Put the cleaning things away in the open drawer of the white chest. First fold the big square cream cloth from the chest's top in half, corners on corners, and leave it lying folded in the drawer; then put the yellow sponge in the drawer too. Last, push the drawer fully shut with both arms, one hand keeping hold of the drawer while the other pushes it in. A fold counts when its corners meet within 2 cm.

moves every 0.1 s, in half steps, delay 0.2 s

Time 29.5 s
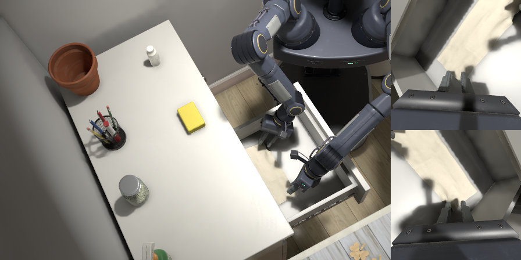C566 R495967429453583470412457519024e489850464 L517967384448583480538543582024e604888441

R502496503488532491500 L504496499514468504500
R502498503488530491500 L506498501514470504500e485484504
R502498503488530491500 L502498503514470504500
R502500503488530491500 L502498503514468504500
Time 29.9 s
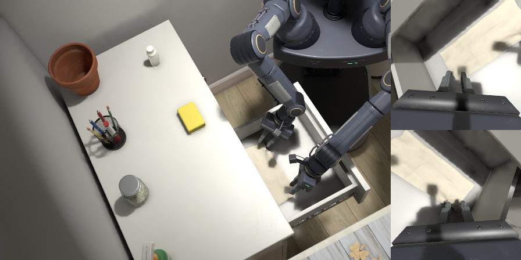C566 R495967429451583474417465544024e488851464 L518967383450583477515535593024e603884441

R502500503487532490500 L505498503515468506500
R502500503488532491500 L505500503515470506500
R504500502487532493500 L505502503515468503500e491500502
R504502502488530491500 L504502505515468503500
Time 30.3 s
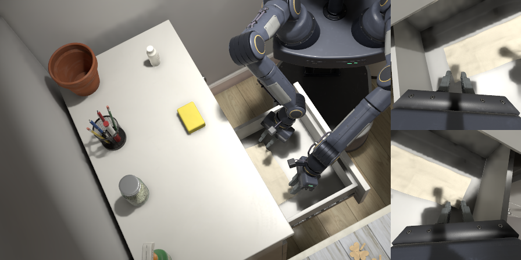C566 R495967430451585478428476565024e487851464 L518967384453584474491524597024e600880443

R504502502487530490500 L502502506514468504500
R504502502487532490500e490510500 L502502506514468504500
R504502502488530491500 L504502505514470504500
R504502499489528493500 L502502503512472506500e496504501
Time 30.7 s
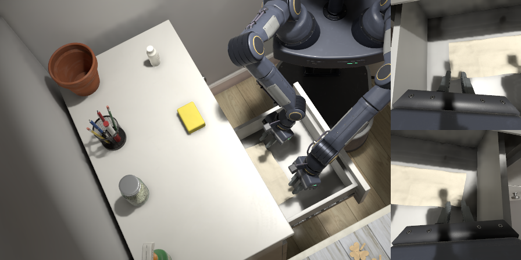C566 R496967430452586481445488583024e486852464 L519967384457586473467512593024e598878443

R504502499491524495500 L504500502511476504500
R504502502492520496500 L504500505510480503500
R501500502495510497500 L502498503
hold
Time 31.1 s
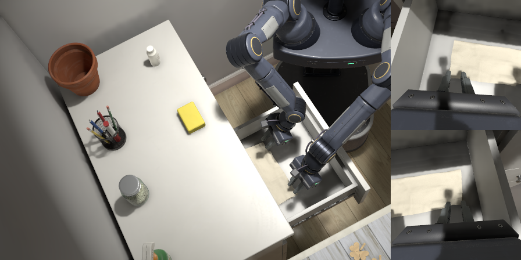C566 R497968429454587484464497593024e485854463 L519968385459587473447502585024e596878444

R501498502500500500500 L501498502500500500500
hold
R501492502500500500540 L501500502500498500500
R501464502500500503540 L501500502500488500500
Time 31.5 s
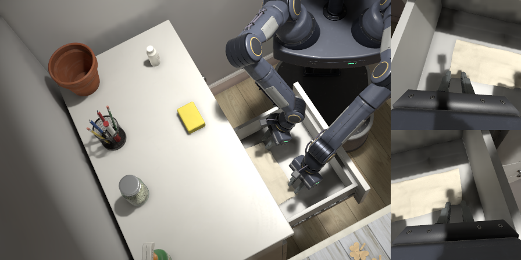C566 R497968429454588485468500595024e485854464 L519968385460588473443500582024e595877444

R502434503498498504540 L503500500503478500500
R505412503497498505540 L502500499506472501500
R505398503498498507540 L502502496506466501500
R504394505498498507540 L503502498506464501500
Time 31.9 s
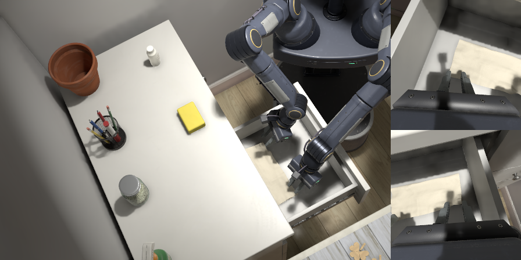C566 R497959430453586483467500595037e485848467 L519969384464588470434498575024e593876445

R499392506498498507540e496444559 L503502498506464501500e475502510
R483396508496496508540 L503504498506464501500
R461404513496496511533 L503504498506462501500
R437426517496496514500 L503502500504464499500
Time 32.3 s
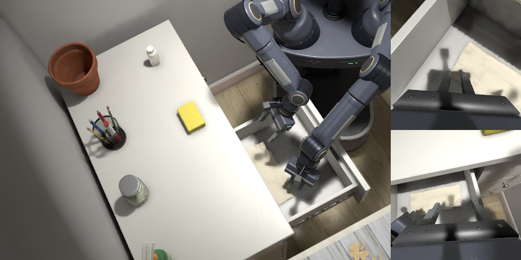C566 R497935430449584480465501594084e486834479 L520970383472589465416495554024e587875448

R414446520496496514500 L504502499504464499500
R401472522496496514500 L503504500506464501500
R399486524496496514500 L502502499506464501500e481522505
R397492525493496513500 L504502499506464501500
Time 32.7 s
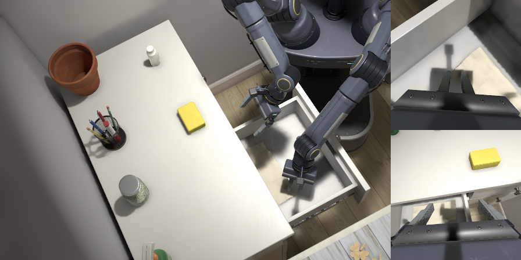C566 R481921434442578476462501593110e483825496 L520971383482591463404493529024e580876451

R395492525493494513500 L506504498506462501500
R396492523496494514500 L503504500506464501500
R399492524496496514500 L501504502506468501500
R403492523494496512500 L503506500503474500500
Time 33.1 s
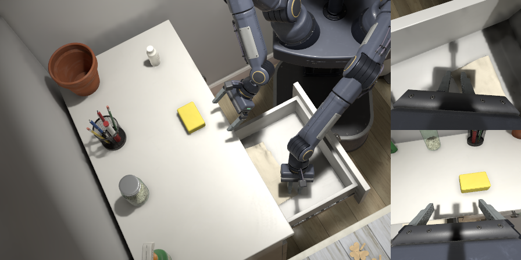C566 R457919439436571470458501591110e480821508 L520972382492593463400492501024e575880452

R415492521494496512500 L504510502501482502500
R432494518495496509500 L504514502
R450494514498498507500 L503516500500498500500e503526495
R473496508 L501510502
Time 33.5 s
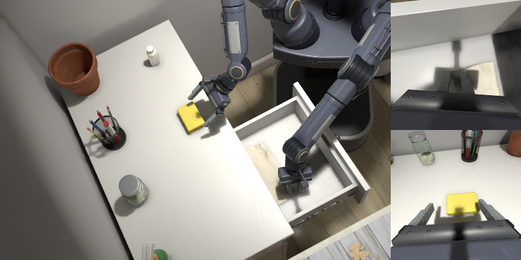C566 R437918443431563466455500590110e478821514 L520974382498594465402492483024e572885454

hold
R501496502498500501500 L502498503500500500500
hold
hold
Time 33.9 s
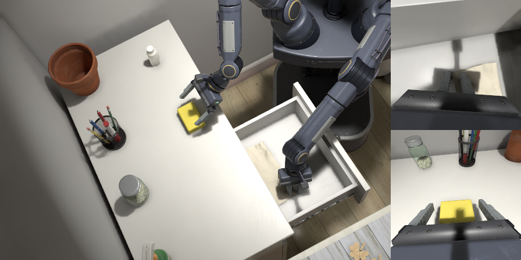C566 R431918444430562465455500589110e478821515 L520976382498594465402492483024e572888453

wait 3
R504498502
L503498500
R503498500
hold
hold
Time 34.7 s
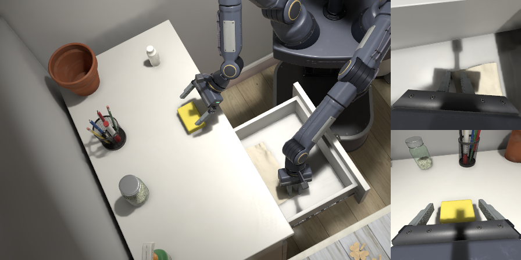C566 R432918444430562464455500589110e478821515 L521976382498594465402492483024e572888453

L500498500502496499500
L499500498504492499500
L500502500
L501504502
hold
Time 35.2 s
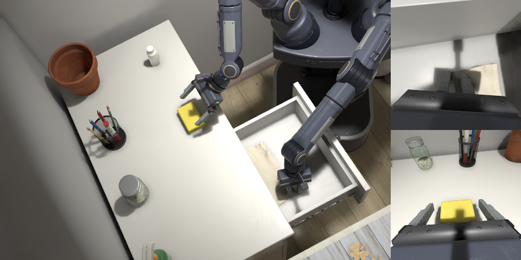C566 R432918444430562464455500589110e478821514 L520976382500594466402493480024e571892454

hold
hold
L502504503500500500497
hold
hold
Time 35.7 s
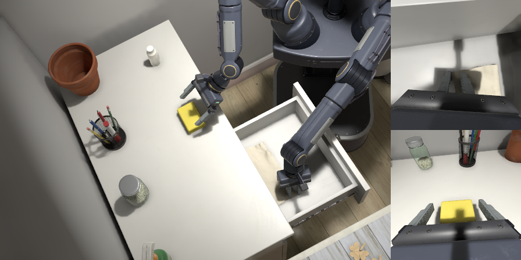C566 R432918444430562464455500589110e478821514 L520976382500594467402493479024e571893454

L502504503500500500497
hold
L502502503500500500497
hold
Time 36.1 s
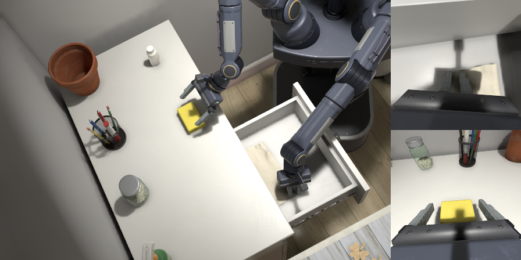C566 R432918444430562464455500589110e478821514 L520976381500594467402493479018e571893454

L504504502500500500497
hold
L505504503500500500497
hold
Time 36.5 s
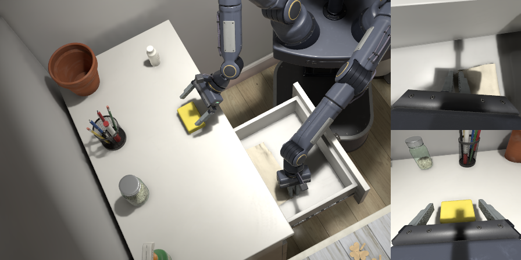C566 R432918444430562464455500589110e478821514 L520976381500594466402493479012e571893454

L505504503500500500497
hold
L504504502502500499497
hold
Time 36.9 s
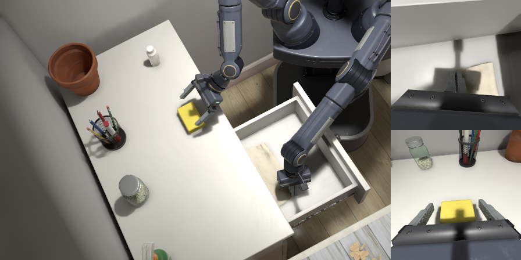C566 R432918444430562464455500589110e478821514 L520976381500594466403492479002e571892454

hold
L502504503500500500508
hold
hold
hold
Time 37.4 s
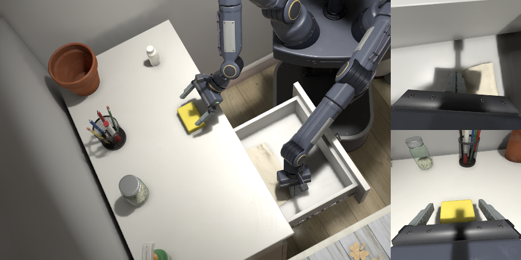C566 R432918444430562464455500589110e478821514 L520976381500594467403492479001e571893454

hold
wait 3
L498488504498500507500
L494470505498500517500
L484450502495502527500
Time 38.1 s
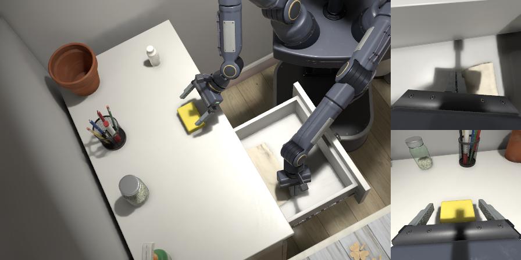C566 R432918444430562464455500589110e478821514 L520976381500594467403493479002e571893454

L474440503495502532500
L463438499496500534500
L452444494496500534500
L445456492493502533500
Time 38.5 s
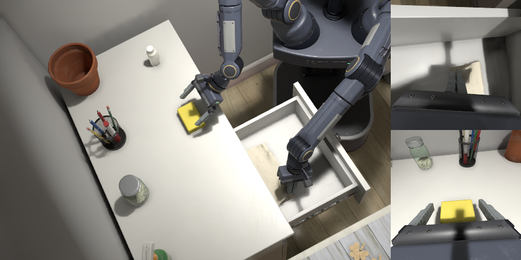C566 R432918444430562464455500589110e478821515 L515966382480591463406472480002e579877451

L446472489494502531500
L454482490494502525500
L467490493495500517500
L483496498497500510500
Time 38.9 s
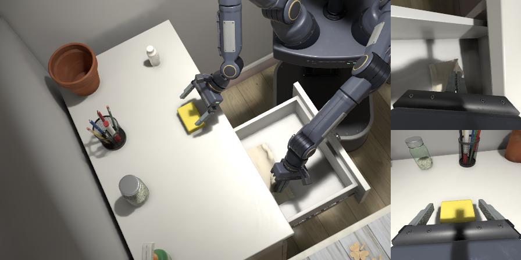C566 R432918444430562464455500589110e478821515 L504958380462584461414452482002e581877450

L496498501
hold
hold
hold
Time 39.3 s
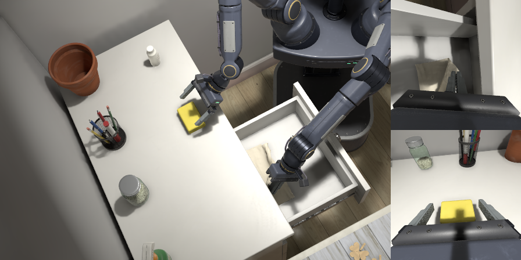C566 R432918444430562464455500589110e478821515 L499957378455579459418445483002e581879449

R532502498506490498460
R562508492512482493460
R580512488517476492460
R591514487518472491500
R596514486520470490500
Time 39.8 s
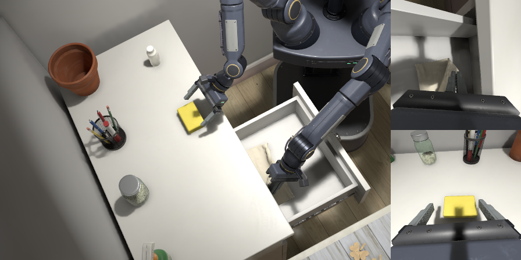C566 R438919443434565463449497586110e479820515 L499957378455579459418445483002e581879449

R594514487520470490500
R597516487520468490500
R595516488520470490460e496506485
R593518488520470490460
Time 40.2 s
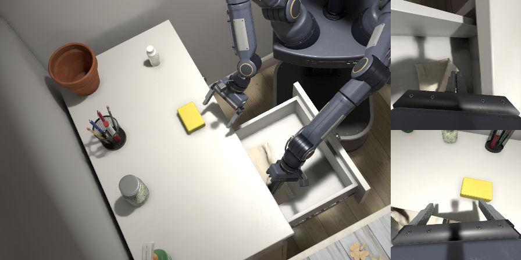C566 R458922440447575460431490572107e481819514 L499957378455579459418445483002e581879449

R588520489520470490460
R578524489518468491460
R567530488518468494460
R557538488516468495473
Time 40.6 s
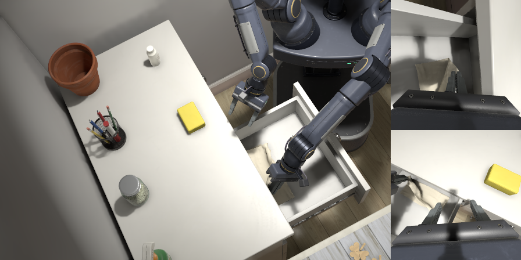C566 R478927437463584462415486552066e480821510 L499957378455579459418445483002e581880449

R550544489513466494500
R540546489513466494500
R530550489513466497500
R524554489513466497500
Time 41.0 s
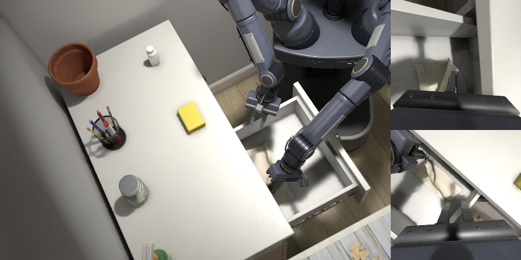C566 R491935434476590465405485527024e479825501 L499957378455579459418445483002e581879449

R520558490512464496500
R514558492510464497500
R511558491509464498500
R513560490512464499500
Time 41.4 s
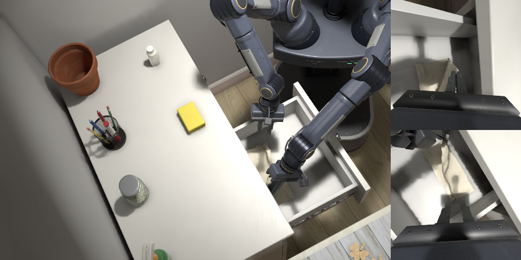C566 R496947431487594470401486499024e475832491 L499957378455579459418445483002e581879449

R511558491512466499500
R511554491509468498500
R508550494509472498500
R506540495507478499500
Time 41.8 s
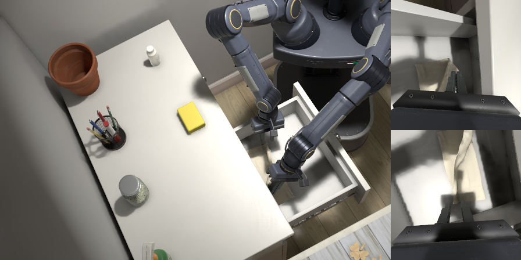C566 R499961429496597476405489472024e471843482 L499957378455579459418445483002e581879449

R506526498504484499500
R506512501502490499500
R503502500
hold
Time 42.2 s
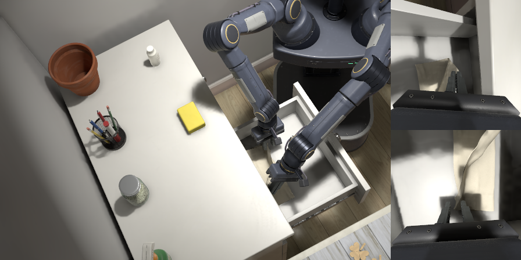C566 R500970427501598481411492455024e468852476 L499957378455579459418445483002e581879449

hold
R498508501501508502500
R494518502500516503500e504516486
R494520502501518502500
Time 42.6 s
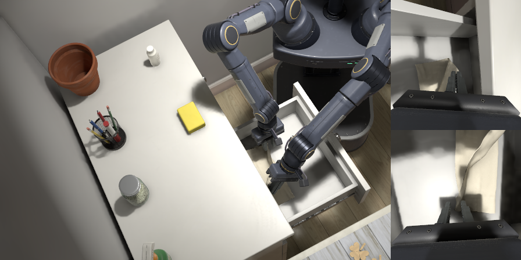C566 R500971427501598481412492454024e467852476 L499957378455579459418445483002e581879449

R497518502501514502500
R500514503501508502500
R501508502
hold
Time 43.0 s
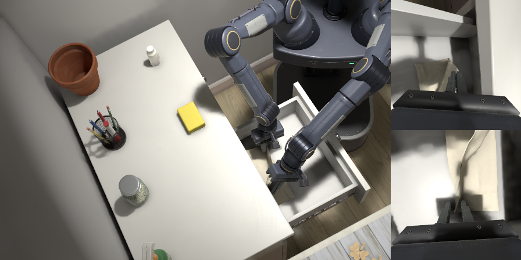C566 R499976427498598482407492464024e468855474 L499957378455579459418445483002e581879449

R501500502
hold
hold
R501500502500500500497
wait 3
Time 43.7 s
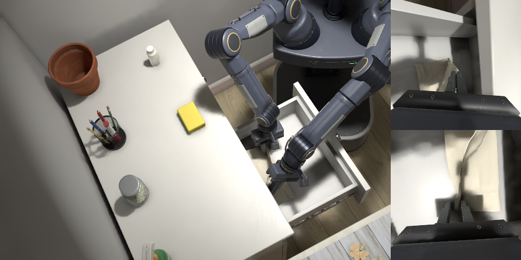C566 R498977427498598482407492465024e469856473 L499957378455579459418445483002e581879449

R504500502500500500497
hold
R501498502500500500497
hold
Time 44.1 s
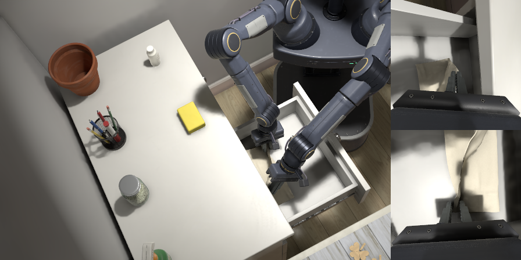C566 R498977427498598483407492465018e469856473 L499957378455579459418445483002e581879449

R501500502498500501497
hold
R504500502500500500497
hold
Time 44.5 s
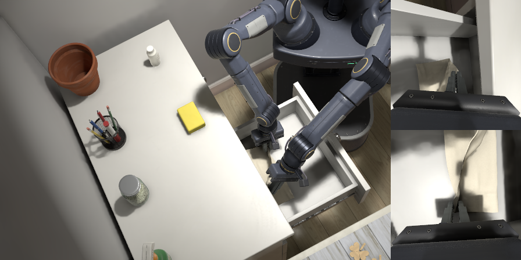C566 R498977427497598482407491465012e469856473 L499957378455579459418445483002e581879449

R501500502500500500497
hold
R501500502500500500497
hold
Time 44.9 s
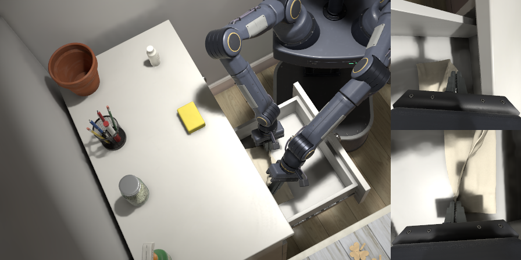C566 R499977427497598482407491465003e469856473 L499957378455579459418445483002e581879449

hold
R501500502500500500508
hold
hold
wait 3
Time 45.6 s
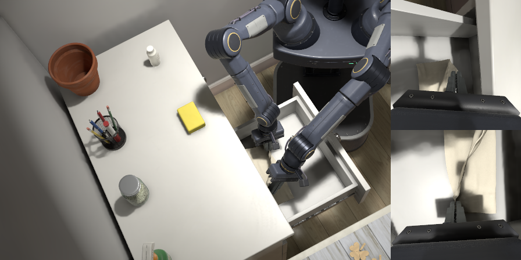C566 R499977427498598482407491465002e469856473 L499957378455579459418445483002e581879449

hold
R496484501496498508500 L503498498
R490466500492498516500 L507498492
R483448498490498523500 L510498490
R476440496488498527500 L510498487
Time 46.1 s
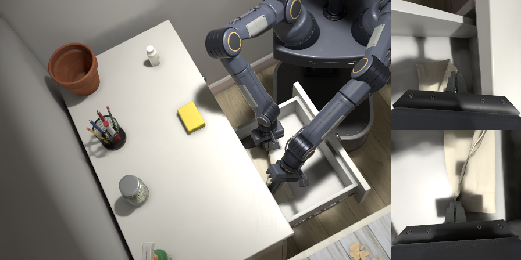C566 R498976427496598481407489465003e470855473 L499957378455579459418445484002e581880449

R464440490486498531500 L512498486
R453446486486498534500 L510498487
R449458484485500532500 L507498489498500501500
R451470483487502528500 L505498493498498504500
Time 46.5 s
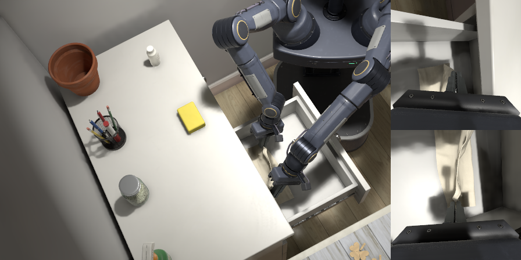C566 R492964426477593473412468465003e476844476 L501957375455579459418445483002e582882448

R458482485490502523500 L505498496
R470490488492502516500
R485496494495502509500 L503496500
hold
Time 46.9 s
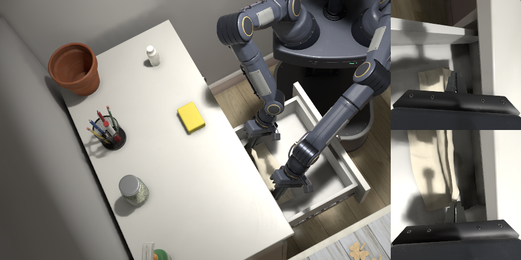C566 R481957422458584465421447470003e479842476 L502957373454578458419444483002e583883448

hold
hold
hold
hold
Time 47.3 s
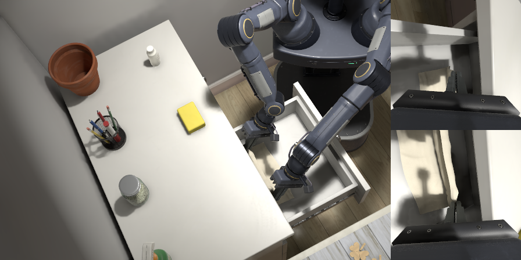C566 R479957421454581463423443472003e480843475 L502957373454578458419444483002e583884448

R500498503
hold
hold
R502498503
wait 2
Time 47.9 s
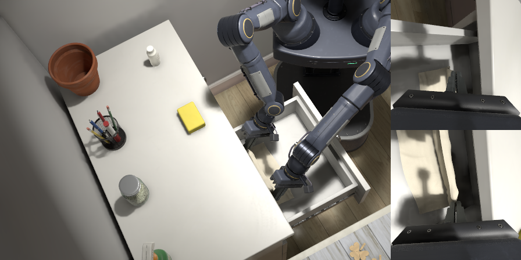C566 R479957421454581463423443472003e479842475 L502957373454578458419444483002e583884448

hold
hold
hold
hold
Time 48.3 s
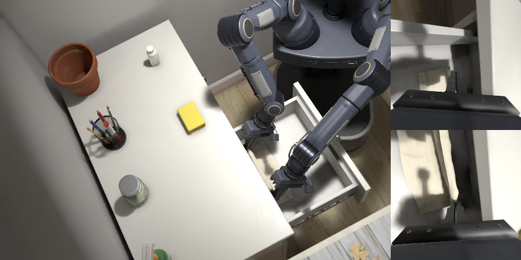C566 R479957421454581463423443472003e479842475 L502957373454578458419444483002e583884448

hold
R505480503497502505500 L505478503498500507500
R507462505496506511500 L508458504494500512500
R507458505496508511500 L510456503494500512500
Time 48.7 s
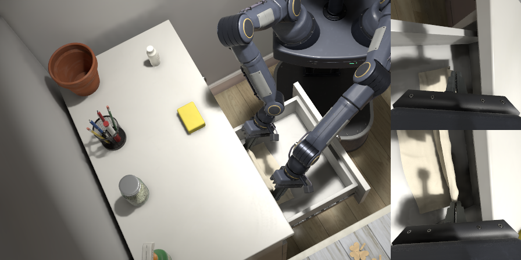C566 R479957421454581463423443472003e479842475 L502957373454578458419444483002e583884448

R504468505495506509500 L504468502496502511500
R492498499 L489500496
R481526492 L479528489498500501500
R486540496502500499500 L482542494
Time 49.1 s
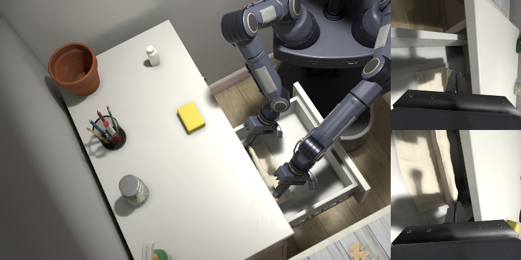C566 R480949422447576462426437477003e483839476 L503949373447573456424436486002e589877447

R502542503502500496500e489534476 L500542500500498497500
R527546515503500495500 L527546512505496491500
R547556524505498491500 L546556522510494484500
R551554526504498489500 L550556524509496485500
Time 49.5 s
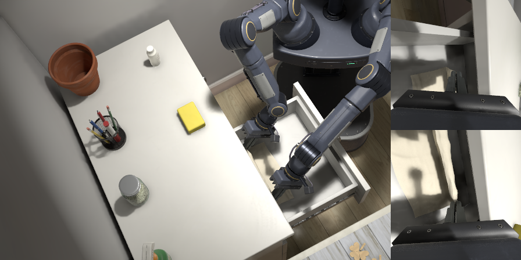C566 R478957421448577463425438477003e481844472 L500957371448573456424437485002e585885447

R544550524504498489500 L544550524509496488500
R532536518504498492500 L532536518507498492500
R521524514502498493500 L521522514503498495500
R511510507 L513510507
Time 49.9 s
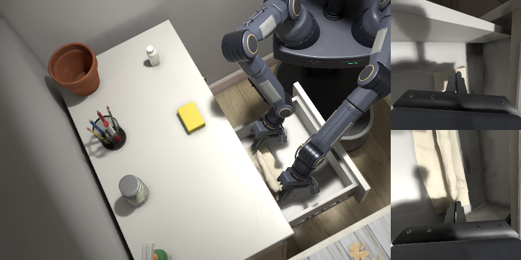C566 R487969425454582465421445474003e482852466 L510969376457581460419446479002e587885446

R505502503502500499500 L505500503502500499500
R501498502
hold
hold
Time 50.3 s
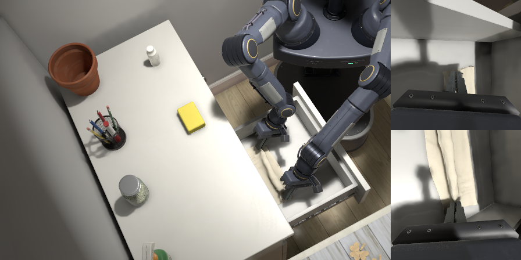C566 R490972427457584466419448472003e482855464 L512973377459583461417449477002e587885446

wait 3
R500496500
hold
R501498502
hold
